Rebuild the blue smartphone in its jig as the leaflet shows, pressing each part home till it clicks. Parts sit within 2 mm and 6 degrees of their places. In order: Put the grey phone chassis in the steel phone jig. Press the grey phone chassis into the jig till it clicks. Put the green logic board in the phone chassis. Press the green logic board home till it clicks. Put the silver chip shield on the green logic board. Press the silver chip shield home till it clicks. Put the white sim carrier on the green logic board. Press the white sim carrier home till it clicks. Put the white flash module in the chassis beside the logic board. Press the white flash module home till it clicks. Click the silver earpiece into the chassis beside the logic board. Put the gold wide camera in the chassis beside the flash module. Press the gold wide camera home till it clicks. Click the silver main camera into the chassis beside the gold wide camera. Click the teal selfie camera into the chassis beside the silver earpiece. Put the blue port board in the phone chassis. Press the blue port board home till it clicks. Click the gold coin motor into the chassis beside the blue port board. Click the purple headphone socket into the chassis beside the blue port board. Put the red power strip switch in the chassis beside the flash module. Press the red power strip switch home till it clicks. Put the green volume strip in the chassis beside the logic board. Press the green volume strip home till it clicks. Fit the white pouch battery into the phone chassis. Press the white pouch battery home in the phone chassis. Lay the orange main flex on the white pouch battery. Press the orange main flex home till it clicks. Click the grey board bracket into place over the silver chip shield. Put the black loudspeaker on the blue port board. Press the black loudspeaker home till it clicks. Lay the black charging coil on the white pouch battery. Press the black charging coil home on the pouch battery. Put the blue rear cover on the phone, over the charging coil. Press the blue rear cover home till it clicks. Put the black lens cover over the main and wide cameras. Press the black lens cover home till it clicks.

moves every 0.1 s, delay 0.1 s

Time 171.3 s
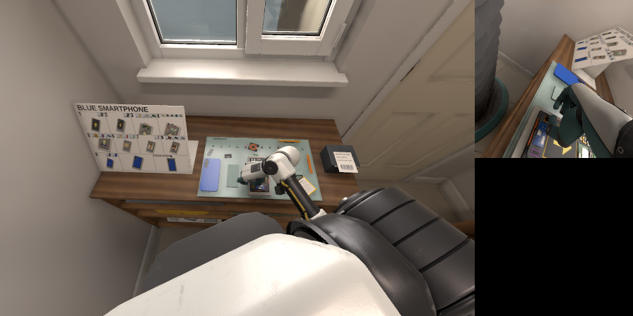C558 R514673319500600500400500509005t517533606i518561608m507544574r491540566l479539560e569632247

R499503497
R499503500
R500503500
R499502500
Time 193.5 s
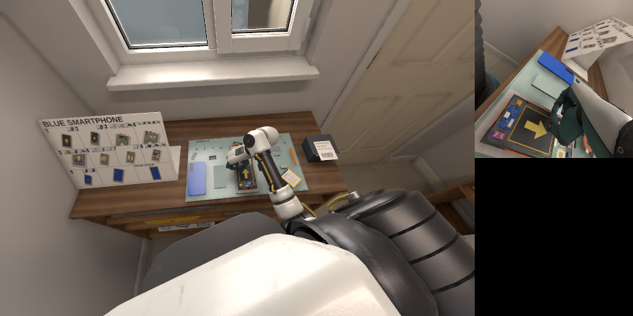C558 R500672338502600500400502498000t517538607i519552608m506544567r490542559l478541554e546636267

hold
R500500500500499500500
R501502500
R501502500500499500500
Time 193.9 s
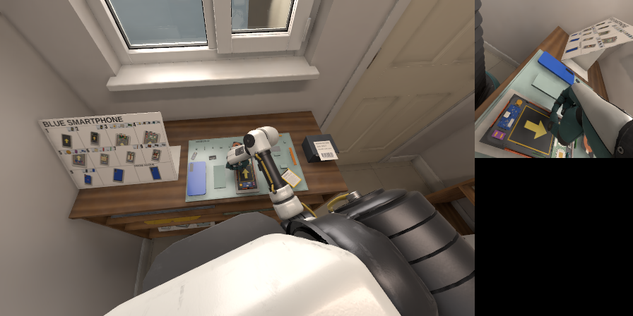C558 R500673338502600500400502497000t517539606i519553608m506544567r490542559l478541554e546636267

R500502499
hold
R499500499
hold
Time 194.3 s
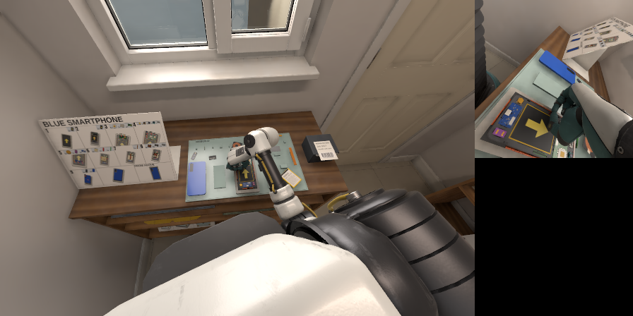C558 R501674338502600500400501497000t517539606i519553608m506544567r490542559l478541554e546636267

hold
Rt500502499i500498499
Rt499500500i500499500
Rt500498500i500502500
Rt500496500i499504500
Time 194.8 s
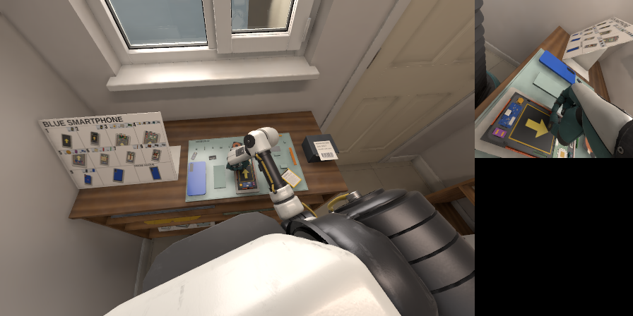C558 R501674338501600500400501497000t517538606i519553608m506544567r490542559l478541554e546636267

Rt500498500i499505500m500500502r500500501l500499501
Rr500500502l500500502
R500499499t501501500m500501504l500500502
R501499499r500500502l500500502
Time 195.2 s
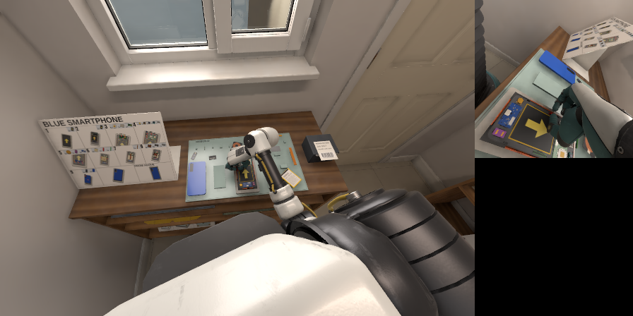C558 R501674338501600500400501497000t517536606i518557609m506544569r490542561l478541555e546636267

R502498499i500500499m500500502r500500502
R501496500m500500502r500500502l500500502
R501495501r500500502
R503495503500500501500m500500502r500500502l501500501
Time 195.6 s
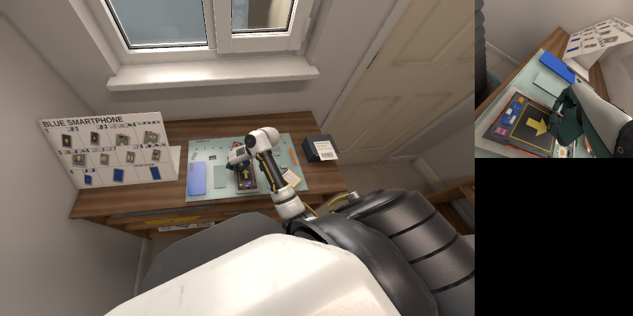C558 R501673338501600500400501497000t518537606i518558608m507544572r490541563l478541558e547636267

R504496504
R504498504m500500502l501499501
R502499503500500501500r500499501
Rm500500501
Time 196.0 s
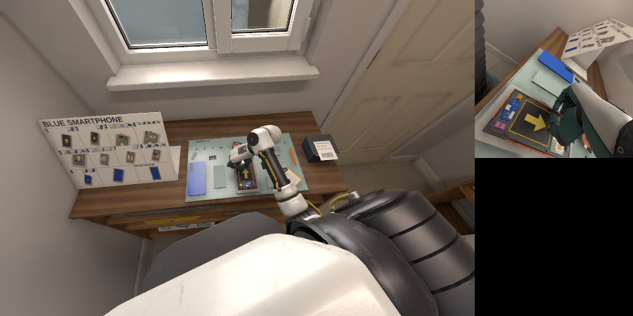C558 R503673339500600500400500497000t518537606i518558608m507544574r490541565l478540559e549635269

R500498500r500499501l500499501
hold
hold
R501500496
R502501493501500499500
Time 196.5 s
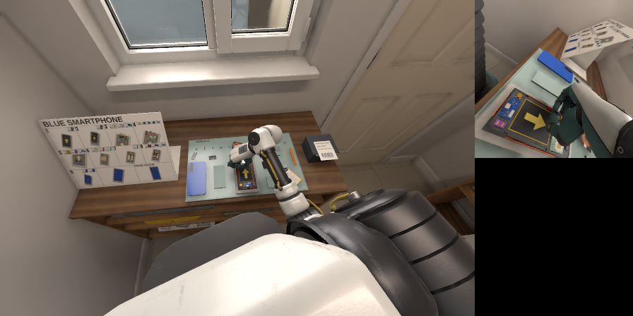C558 R503673339500600500400500496000t518537606i518558608m507544574r490540566l478539560e550635269

R501501493
R500501496
R499501498500501500500
R500501499500503500500
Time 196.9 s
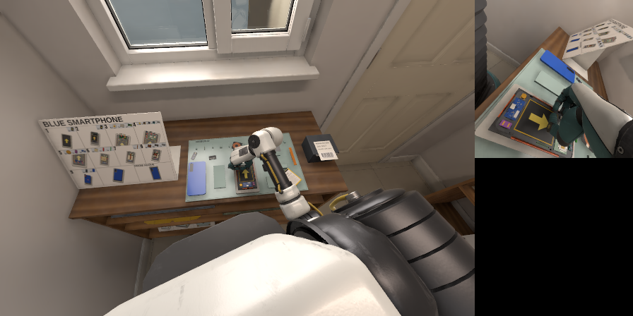C558 R504673338500600500400500497000t518537606i518558608m507544574r490540566l478539560e551635267

R499501499500504500500
R500501499500504500500
Ri500500501
R500502499
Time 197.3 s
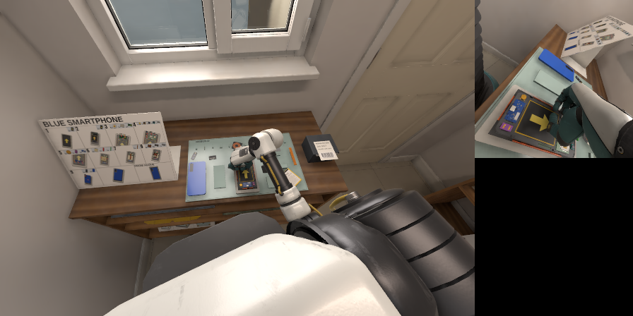C558 R504674338500600500400500501000t518537606i519557607m507544574r490540566l478539560e551636266

hold
hold
hold
R500495504t500488501i498514501
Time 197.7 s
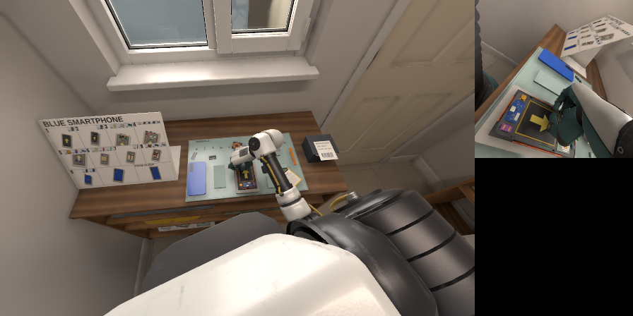C558 R503674338500600501400500502000t518537606i519557607m507544574r490540566l478539560e551636266

R500490510t499488502i497517501
R499489526500498499500i497516500
R499493541500497499500t500496499i500503500
R499498551500496500500i500497500
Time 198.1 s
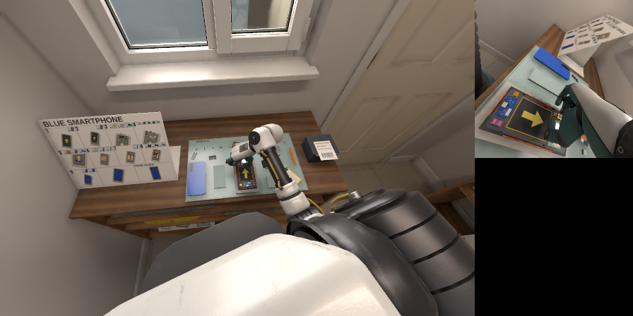C558 R503671346501600500400501499018t517525608i516573608m507544574r490540566l478539560e549634275

R499503551500496500500
R499509539
R499513526501498499500
R500512511
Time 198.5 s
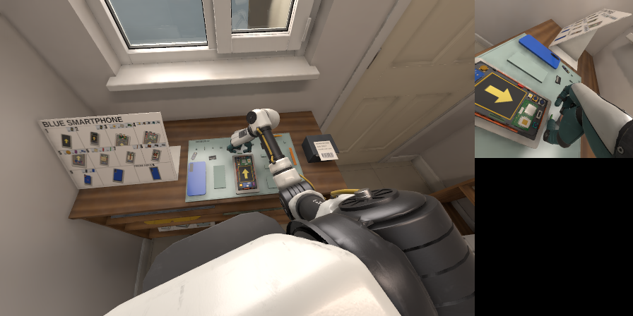C558 R504675361501600499400501496017t518524606i517569608m507544574r490540566l478539560e544628289

R500506504
hold
hold
R499499499500500500500
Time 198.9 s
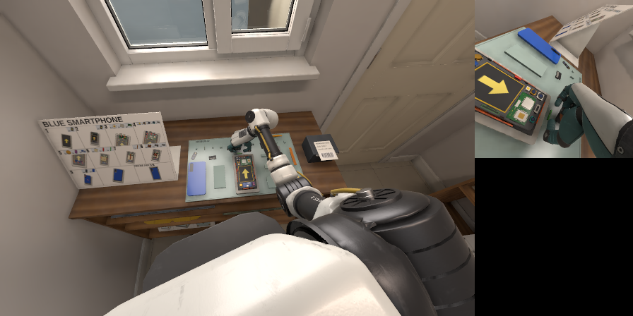C558 R504677363501600500400501495017t518524606i517569608m507544574r490540566l478539560e543628290

hold
hold
R500501499500501500500
R501504498500502501500
